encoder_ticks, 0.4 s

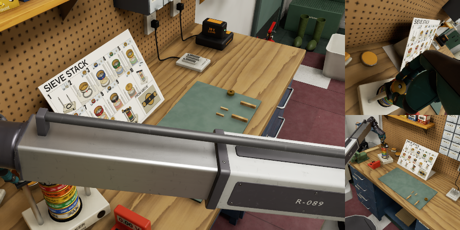R joints -37 99 271 -37 -100 89, 715 360 242, 0 1 -100, 52 -85 -1, 23, tips 15 28 122, 24 65 123, 6 65 122, -8 28 67, -17 31 58. Torso joints 700. Base. Camera 166 541 794, 46 -62 -64, -80 -60 0
1631,3180,271,1629,907,3061,23,15,28,122,24,65,123,6,65,122,-8,28,67,-17,31,58,700,0,0,2048

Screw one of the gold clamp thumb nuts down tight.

1631,3177,289,1624,849,3133,25,15,27,122,24,66,123,6,66,122,-8,29,68,-17,31,59,700,0,0,2048
